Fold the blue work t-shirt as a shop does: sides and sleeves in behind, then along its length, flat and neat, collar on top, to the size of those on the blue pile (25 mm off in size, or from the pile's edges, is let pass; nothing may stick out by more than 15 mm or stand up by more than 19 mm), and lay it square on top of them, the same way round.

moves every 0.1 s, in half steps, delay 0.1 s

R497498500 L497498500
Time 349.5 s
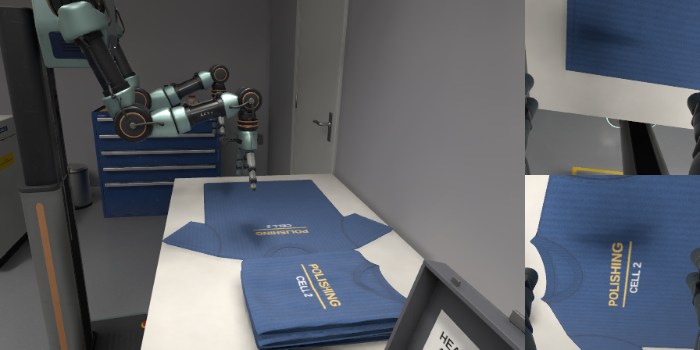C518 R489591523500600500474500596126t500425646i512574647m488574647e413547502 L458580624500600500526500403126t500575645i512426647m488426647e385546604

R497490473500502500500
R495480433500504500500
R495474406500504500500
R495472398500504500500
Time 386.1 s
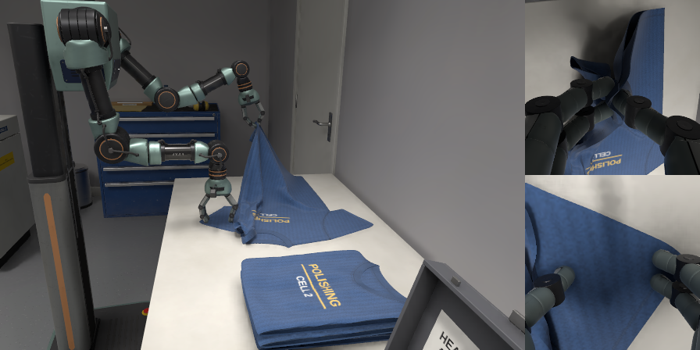C518 R464637549500600500400500505066t500458646i512541646m488541646e388568527 L494573652529596505596471497000t500508646i512494646m488495647e405547633

hold
Rt500505500i500495500m500495500
Rt500505500i500495500m500495500
Rt500505500i500495500m500495500
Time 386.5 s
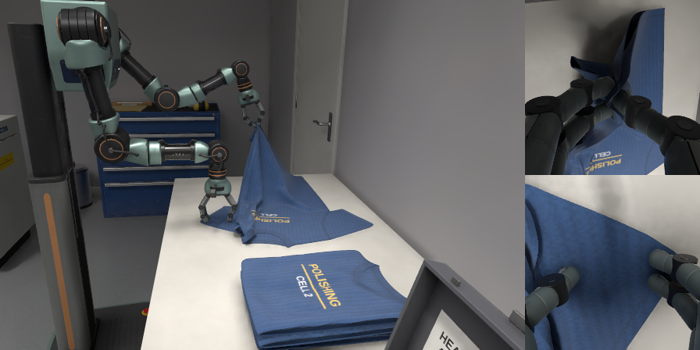C518 R463637549500600500400500505058t500463646i512538646m488538646e388568527 L494573652529596505596471497000t500508646i512494646m488495647e405547633

Rt500505500i500495500m500495500
Rt500505500i500495500m500495500
Rt500506500i500495500m500495500
Ri500495500m500495500
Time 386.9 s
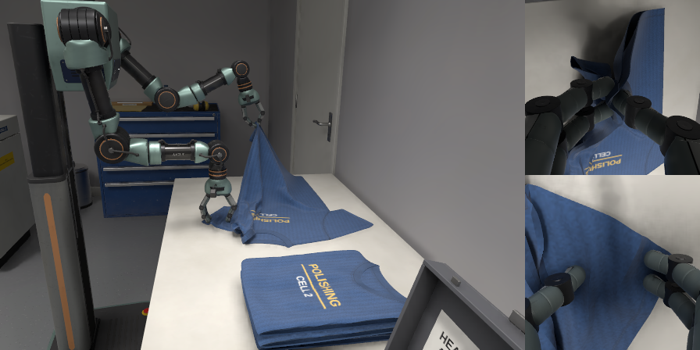C518 R464637549500600500400500505048t500469646i512534646m488534646e388568527 L494573653529596505596471497000t500508646i512494646m488495647e405547633

Rt500506499
Rt500506500i500496501m500496501
Rt500505500i500496501m500496501
Rt500505500i500496500m500496500
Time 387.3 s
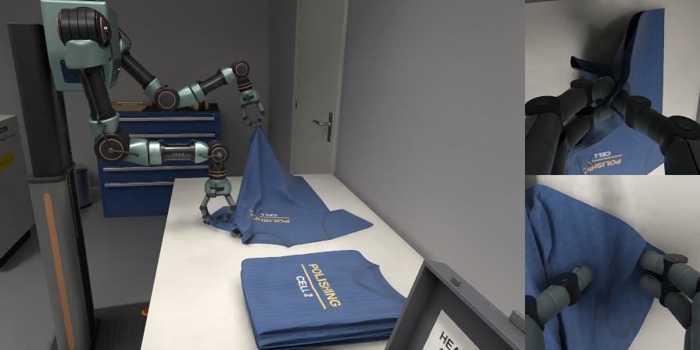C518 R464637549500600500400500505038t500475646i512530646m488530646e388568527 L494573653529596505596471497000t500508646i512494646m488495647e405547633

Rt500505500i500495500m500495500
Rt500505500i500495500m500495500
Rt500505500
Rt500505500i500496500m500496500
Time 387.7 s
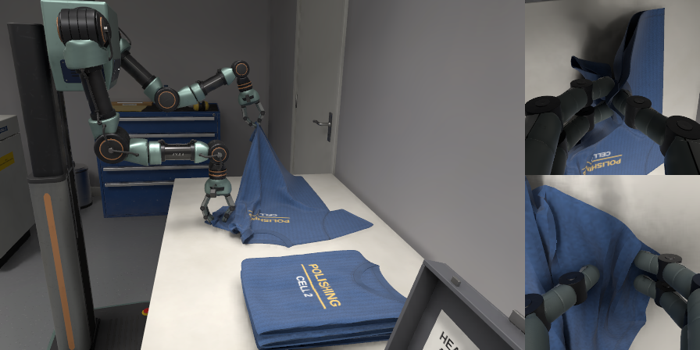C518 R464637549500600500400500505028t500481646i512525646m488525646e388568527 L494573652529596505596471497000t500508646i512494646m488495647e405547633

Rt500505500i500496501m500496501
Rt500505500i500496501m500496501
Rt500505500i500496501m500496501
Rt500505500i500495500m500495500
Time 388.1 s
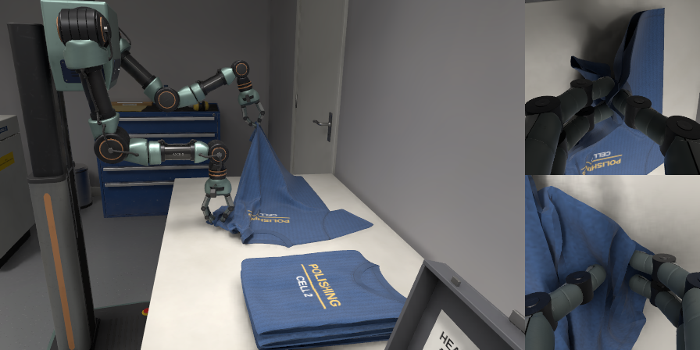C518 R464637549500600500400500505018t500486646i512521647m488521647e388568527 L494573652529596505596471497000t500508646i512494646m488495647e405547633

Rt500506500i500495500m500495500
Rt500506500i500495500m500495500
Rt500506500i500495500m500495500
Rt500506499i500496500m500496500
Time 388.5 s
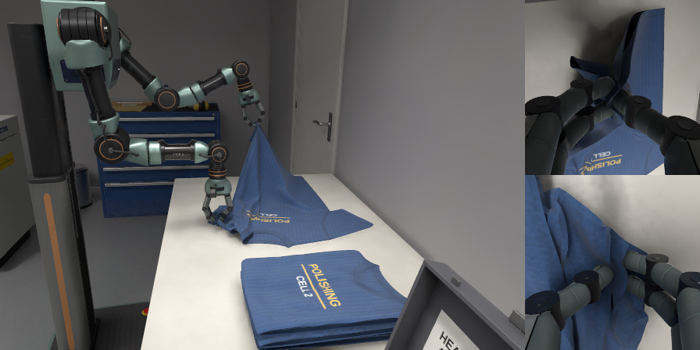C518 R464637549500600500400500505006t500493646i512516646m488516646e388568527 L494573652529596505596471497000t500508646i512494646m488495647e405547633

Rt500506499i500495500m500495500
hold
Rt500501499i500495500m500495500
Rt500501499i500495500m500495500
Ri500494500m500499500
Ri500494500
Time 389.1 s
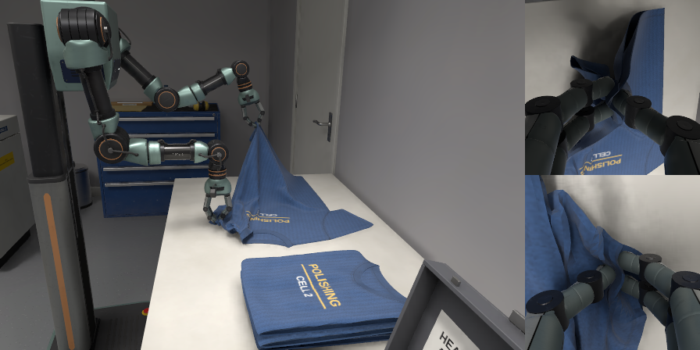C518 R464637549500600500400500505001t500494646i512511647m488512647e387568527 L494573652529596505596471497000t500508646i512494646m488495647e405547633

Rt500509496i500495498m500494498
Rt500519490i500487494m500485494
Rt500528483i500480490m500478490
Rt500528481i500479489m500478489
hold
Rt500527482
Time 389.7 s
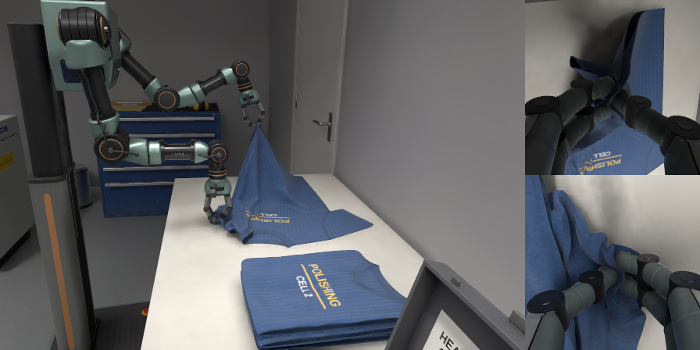C518 R464637549501600500400501505000t500496645i512509646m488510646e387568527 L494573652529596505596471497000t500508646i512494646m488495647e405547633

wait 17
R495494491 L486514502500500503500
R492482486 L474530505
R491476484 L469538507498502504500
R491474484 L467538506500502506500
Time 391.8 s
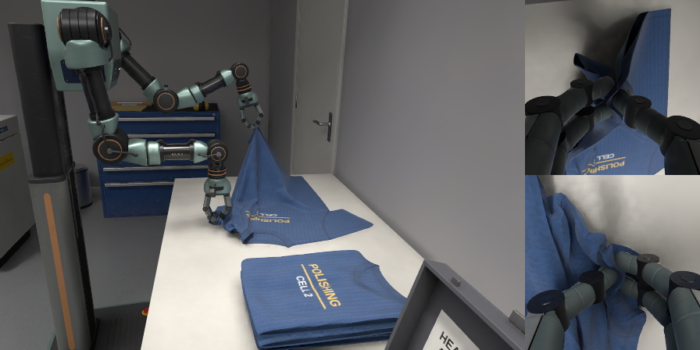C518 R463636548500600500400500505000t500496645i512509646m488510646e386568526 L491577653528596505596472497000t500508646i512494646m488495647e403549634

R489476485 L467538506500500506500
R489480485 L470538506500500506500
R491482484 L470540506500502506500
R489484483 L470540506500502506500
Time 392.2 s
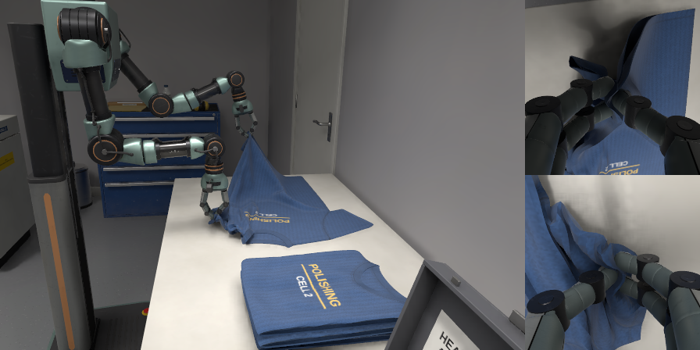C518 R461631545500600500400500505000t500496645i512509646m488510646e384569524 L485585655524597504597476497000t500508646i512494646m488495647e397553634

R488490484 L472538505498500504500
R486494483 L469542502498500504500
R486496483 L469540502500500506500
R485498481 L469544502500500506500
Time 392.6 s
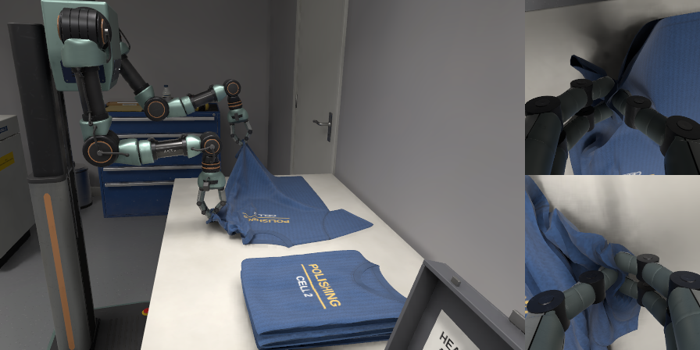C518 R459628541501600500400501505000t500496645i512509646m488510646e382569521 L479595656520598503598480496000t500508646i512494646m488495647e392557635

R484498480 L470546503500500506500
R482498478 L470546503500500506500
R481498477 L469546502498500507500
R481498477 L469546502498500507500
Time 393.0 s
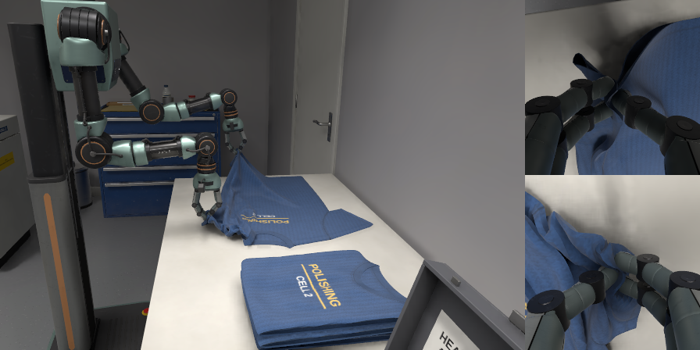C518 R456628537500600500400500505000t500496645i512509646m488510646e378569516 L472605656515599503599485496000t500508646i512494646m488495647e387560635

R479500481 L470544500500500506500
R481498482 L470544500500500506500
R481498482 L473540501500500506500
R481498485 L475536499498500504500
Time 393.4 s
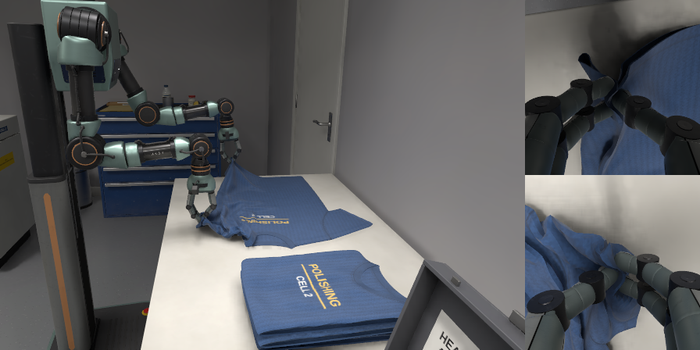C518 R452628532500600500400500505000t500496645i512509646m488510646e375569511 L466616657510599502599490496000t500508646i512494646m488495647e383562636

R479502489 L477534499498500504500
R482502492 L479532498498500504500
R482504492 L480528497498500504500
R483508491 L482528498500500503500
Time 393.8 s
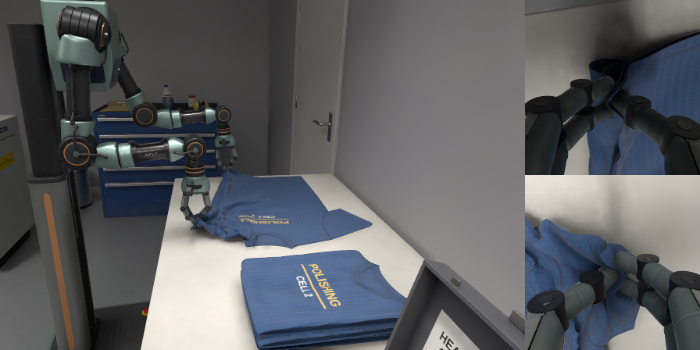C518 R448629530500600500400500505000t500496645i512509646m488510646e371569508 L461624656507600501600493496000t500508646i512494646m488495647e380563636

R485512492 L482526498501500504500
R483514494 L482526498500500506500
R482516495 L483524497
R485518495 L484520498500500503500
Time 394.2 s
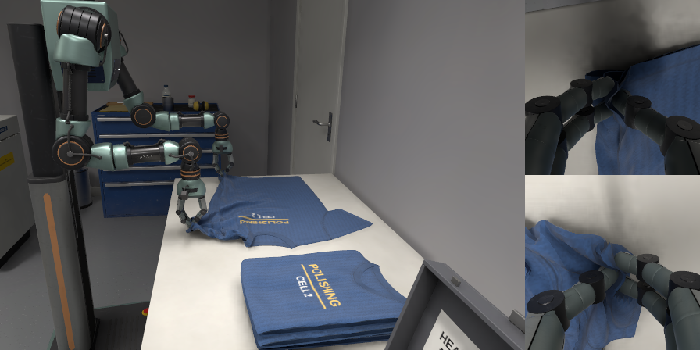C518 R445631528500600500400500505000t500496645i512509646m488510646e368568507 L457630656503600501600497496000t500508646i512494646m488495647e379564636

R485520495 L484520498498500504500
R486518497 L487516498498500504500
R490510498
R496502498 L497502500
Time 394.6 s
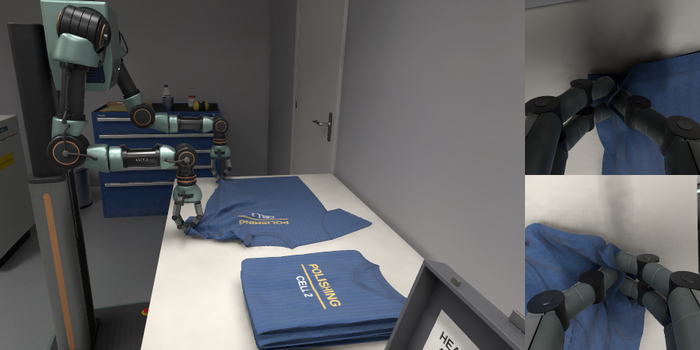C518 R442636527500600500400500505000t500496645i512509646m488510646e365568506 L454635655500600500600500496000t500508646i512494646m488495647e378564636

hold
hold
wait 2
R496498498t500525484i500481491m500480491
R493498498t500508493i500495496m500494496
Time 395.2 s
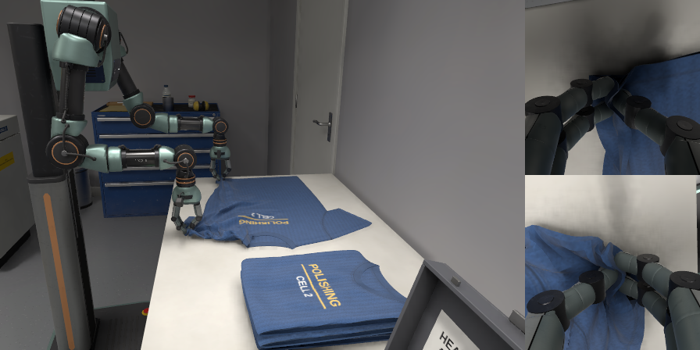C518 R441636527500600500400500505000t500496645i512509646m488510646e365567506 L454635655500600500600500496000t500508646i512494646m488495647e378564636

R493498498t500480500i500517500m500516500
R493498498t500470501i500529501m500528501
Rt500468501i500530501m500530501
R496496498t500478500i500518500m500518500
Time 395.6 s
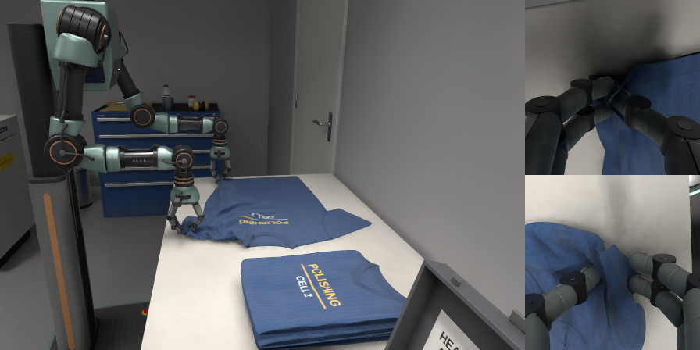C518 R440636527500600500400500505035t500475646i512528647m488528647e364567505 L454635655500600500600500496000t500508646i512494646m488495647e378564636

Ri500507500m500507500
R497496500t500496500m500501500
R497496500
hold
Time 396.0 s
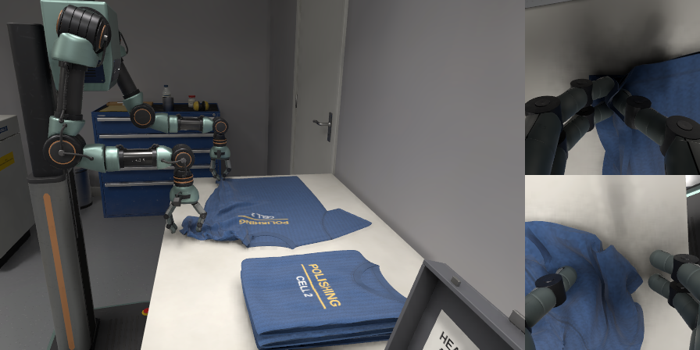C518 R440635527500600500400500505062t500460645i512540647m488539647e364567505 L454635655500600500600500496000t500508646i512494646m488495647e378564636

R497496500
R497492500
R499484499
R500476497
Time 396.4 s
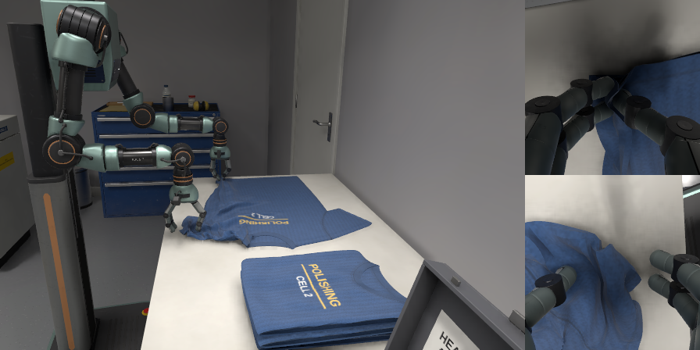C518 R440634527500600500400500505062t500460645i512540647m488539647e363567505 L454635655500600500600500496000t500508646i512494646m488495647e378564636

R502464493
R502458490
R505460490
R507466490
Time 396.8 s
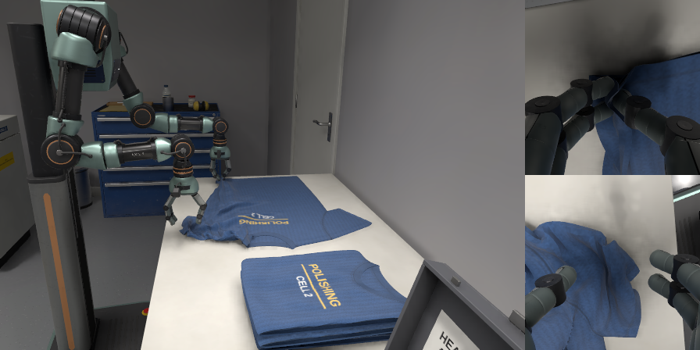C518 R440627525500600500400500505062t500460645i512540647m488539647e364567502 L454635655500600500600500496000t500508646i512494646m488495647e378564636

R512476489
R517484489
R527486488
R536488488
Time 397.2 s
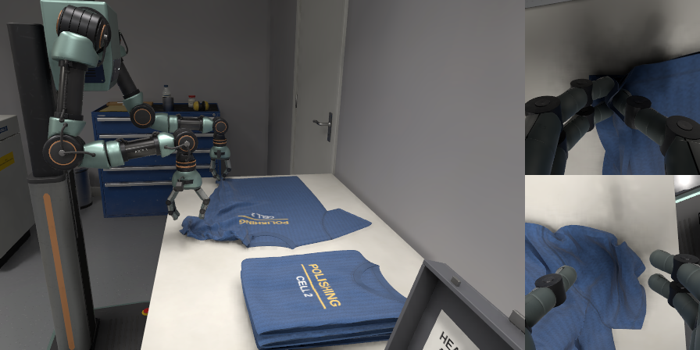C518 R444622523500600500400500505062t500460645i512540647m488539647e367567498 L454635655500600500600500496000t500508646i512494646m488495647e378564636

R547490489
R554492488
R561492486
R568494488
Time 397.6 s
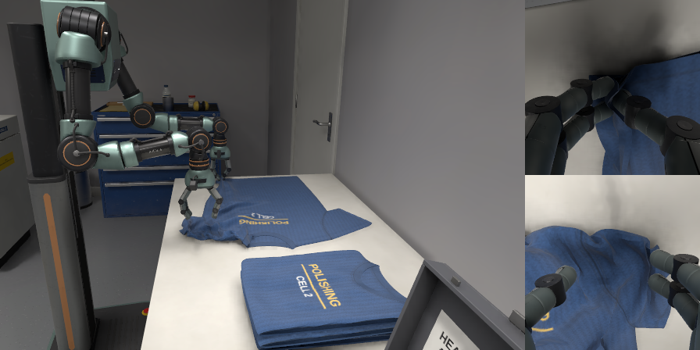C518 R455620520500600500400500505062t500460645i512540647m488539647e378567495 L454635655500600500600500496000t500508646i512494646m488495647e378564636

R575494487
R573496487
R544496492
R513496499
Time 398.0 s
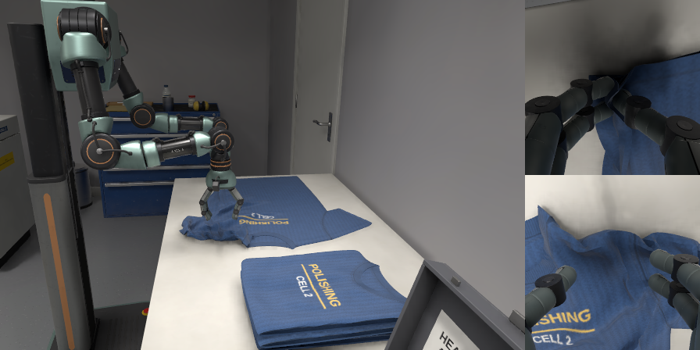C518 R471620517500600500400500505062t500460645i512539647m488539647e393566496 L454635655500600500600500496000t500508646i512494646m488495647e378564636

R497498500
hold
hold
hold
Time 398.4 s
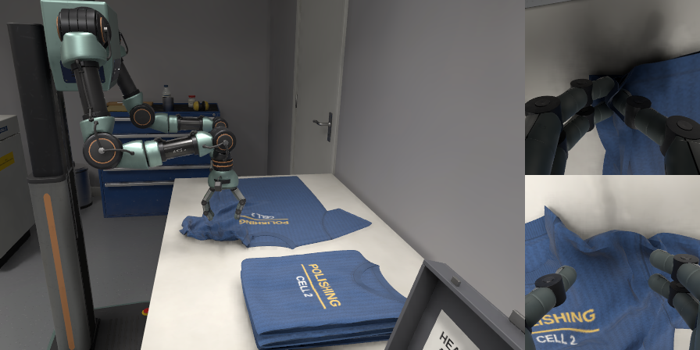C518 R471620517500600500400500505062t500460645i512539647m488539647e394566496 L454635655500600500600500496000t500508646i512494646m488495647e378564636

R500498503
hold
hold
hold
R501516513500498500500t500502500i500498500m500498500
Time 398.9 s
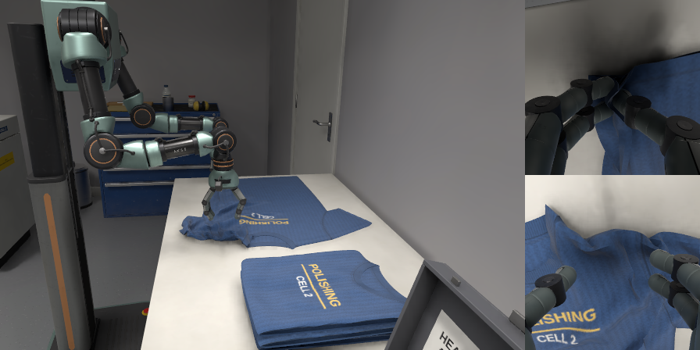C518 R472620518500600500400500505062t500460645i512539647m488539647e395566496 L454635655500600500600500496000t500508646i512494646m488495647e378564636

R505532523500496500500t500509499i500493499m500493499
R505534526500496500500t500503500i500498500m500498500
R503532524500496500500t500510498i500492499m500492499
R502528517500496500500t500498500i500501500m500501500
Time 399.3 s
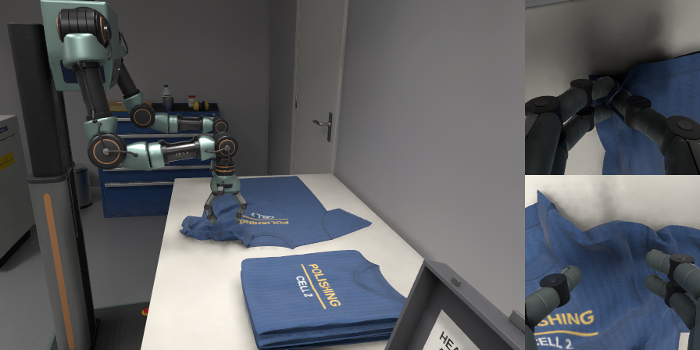C518 R473625521500600500400500502053t500465645i512535646m488535646e395567501 L454635655500600500600500496000t500508646i512494646m488495647e378564636

R501524510499496499500i500501500
R500522506t500495501
R499520501
R499518499
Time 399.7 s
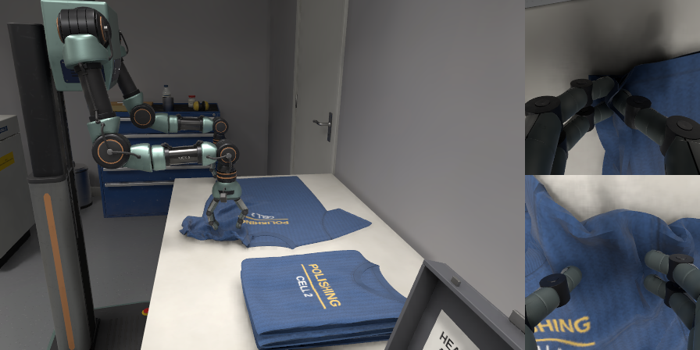C518 R473631524500600500400500500054t500464645i512535646m488535646e396567505 L454635655500600500600500496000t500508646i512494646m488495647e378564636

R499518499
R497516500
R497514500
R497510500
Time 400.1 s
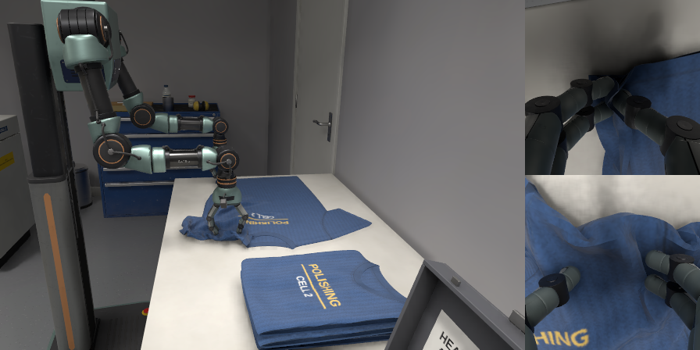C518 R473636524500600500400500500055t500463645i512536646m488536646e396567506 L454635655500600500600500496000t500508646i512494646m488495647e378564636

R499508501
R497506500
hold
Rm500499501
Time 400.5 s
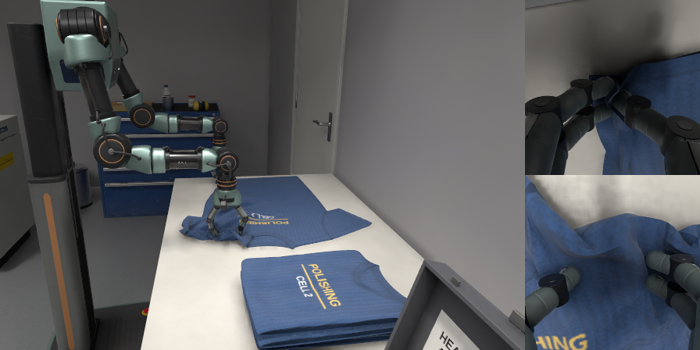C518 R473637524500600500400500500056t500463645i512536646m488536646e396567506 L454635655500600500600500496000t500508646i512494646m488495647e378564636

hold
Rt500504500i500496501m500496501
Rt500505500m500495500
Ri500495500
R500506500t500505500i500495500m500495500
Rt500505500i500495500m500495500
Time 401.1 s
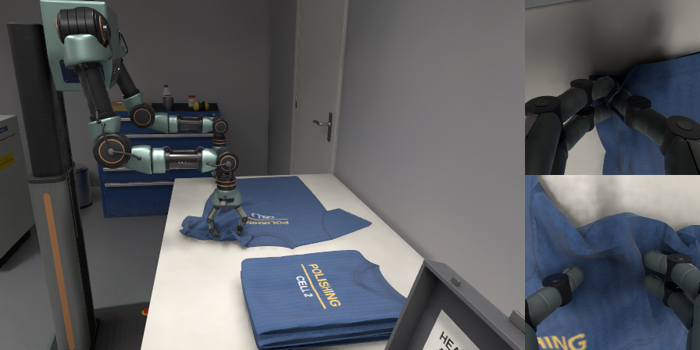C518 R473637524500600500400500500049t500467645i512533646m488533646e396567506 L454635656500600500600500496000t500508646i512494646m488495647e378564636

Rt500505500i500496500
Rt500505500i500496500m500495500
Rt500505500i500496500
Rt500505500i500496500m500496500
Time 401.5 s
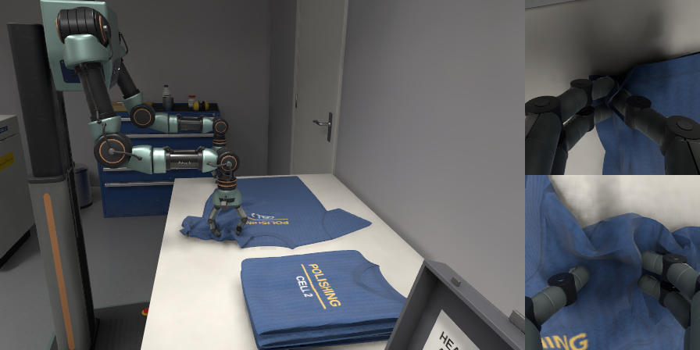C518 R474637524500600500400500500041t500472645i512529646m488530646e397567506 L454635656500600500600500496000t500508646i512494646m488495647e378564636

Rt500505500i500496500m500496500
Rt500505500i500496500
Rt500505500i500496501m500496501
Rt500505500i500496501m500496501
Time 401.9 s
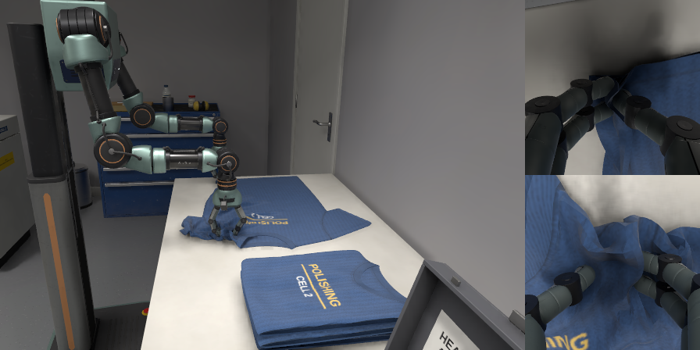C518 R474637524500600500400500500031t500477645i512525646m488526646e397567506 L454635656500600500600500496000t500508646i512494646m488495647e378564636

Rt500505500
Rt500505500i500495500m500495500
Rt500505500i500495500m500495500
Rt500505500m500495500
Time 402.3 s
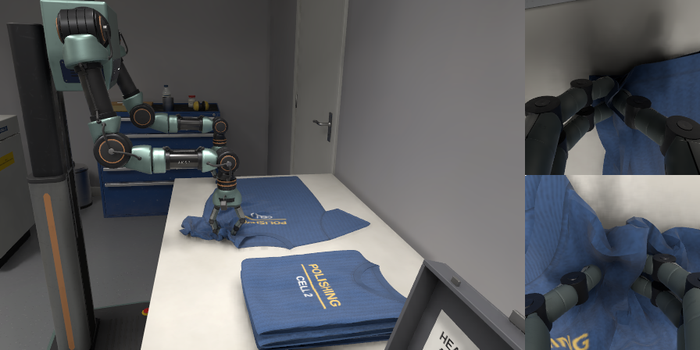C518 R473637524500600500400500500022t500482645i512521646m488522646e397567506 L454635656500600500600500496000t500508646i512494646m488495647e378564636

Rt500505500i500496500m500496500
Rt500505500i500496500m500496500
Rt500505500i500496500m500496500
Rt500505500i500496500m500496500
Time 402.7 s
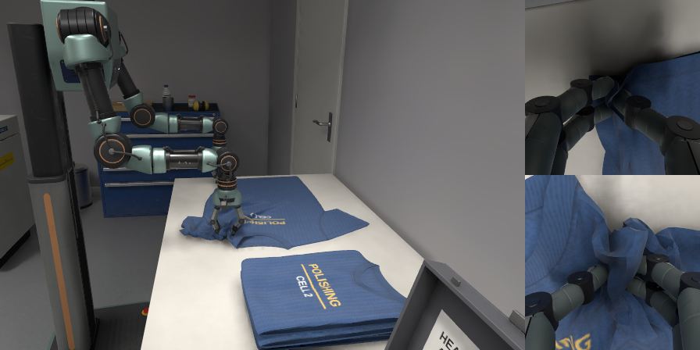C518 R474637524500600500400500500011t500488645i512516646m488517646e397567506 L454635656500600500600500496000t500508646i512494646m488495647e378564636

Rt500505500m500496500
Rt500505500i500496501m500496501
Rt500499500
R494506497501500501500t500499500i500495500m500495500
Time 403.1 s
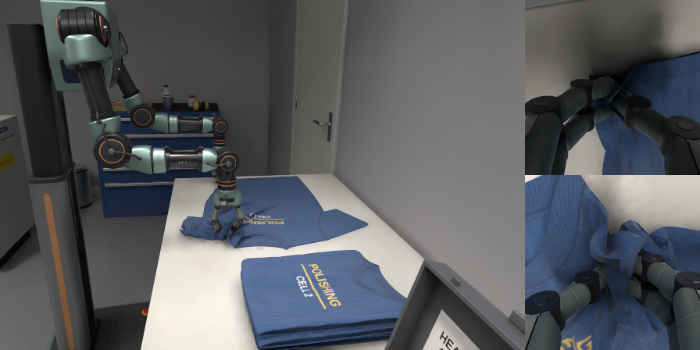C518 R474637524501600500400501500004t500492646i512513647m488513647e396567506 L454635656500600500600500496000t500508646i512494646m488495647e378564636

Ri500494500m500494500
Ri500494500m500494500
Ri500494500m500494500
R499508499i500499499m500493499
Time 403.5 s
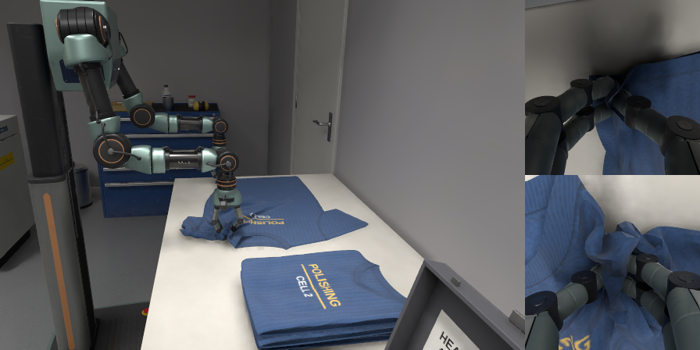C518 R473637524500600500400500500003t500489646i512509647m488509647e396567506 L454635656500600500600500496000t500508646i512494646m488495647e378564636

Rt500512495i500491496m500491496
Rt500523488i500483492m500484492
Rt500530482i500477488m500478488
hold
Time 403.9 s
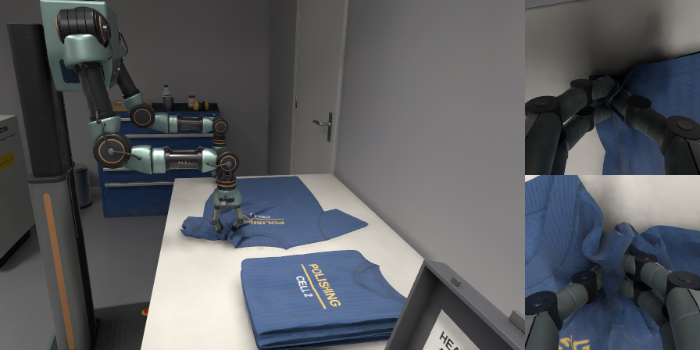C518 R474637524500600500400500500001t500490646i512508646m488507647e397567506 L454635656500600500600500496000t500508646i512494646m488495647e378564636

hold
L499498499
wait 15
R499496490 L500492500
R501486483500500500500 L500484500501500499500
R503476480 L499478499
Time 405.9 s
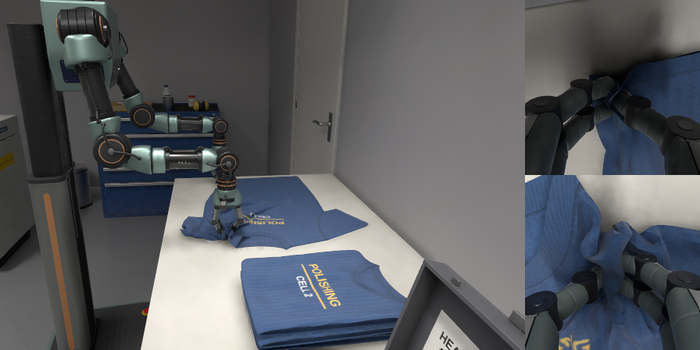C518 R474637524500600500400500500001t500490646i512508646m488507647e396567505 L454635656500600500600500496000t500508646i512494646m488495647e378564636

R502472482500500497500 L497478497
R502470484 L499476499
R502470484 L499476501500500497500
R503470486 L501476501
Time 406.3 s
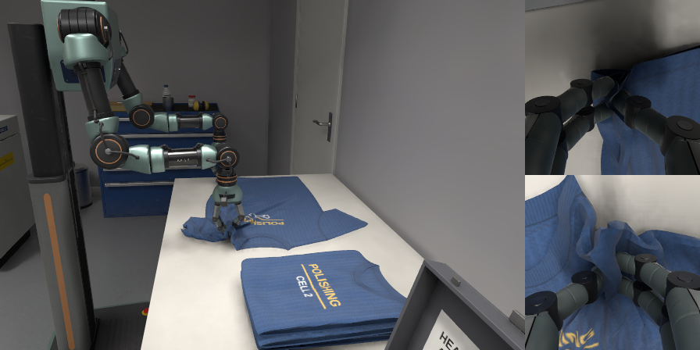C518 R475631520502600500400502500000t500490646i512508646m488507647e396567501 L455630655501600501600499496000t500508646i512494646m488495647e377564635

R506470486 L501476501
R506468489500500497500 L503472500500500497500
R506466489500500494500 L503470500500502494500
R506468489500500494500 L506470500500502494500
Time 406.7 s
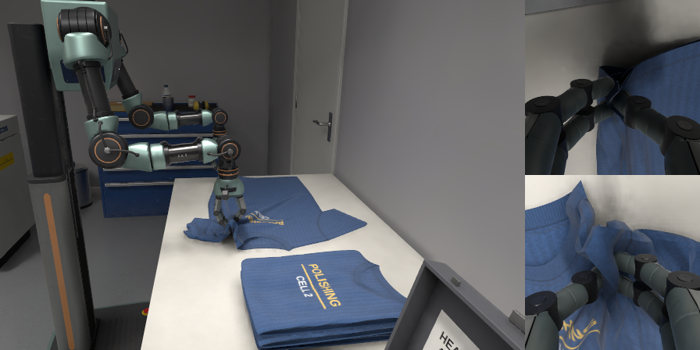C518 R476625517502600500400502500000t500490646i512508646m488507647e397566497 L455624656503600501600497496000t500508646i512494646m488495647e376565635

R512466492500500494500 L510468502
R517464492500500494500 L514466500502500496500
R519464494502500496500 L516464502500502494500
R520464495502500496500 L518462502500502494500
